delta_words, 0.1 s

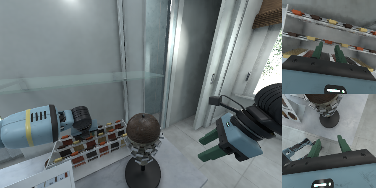R 197 261 218, -42 87 27, 53 0 85, 55. L -303 407 428, -24 87 44, 88 1 48, 39. Base. Camera 600, 0 34 94, 100 0 0

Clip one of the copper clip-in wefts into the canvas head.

R down 1 tipaway 0 L left 1 down 3 away 1 tipaway 0 B500500500
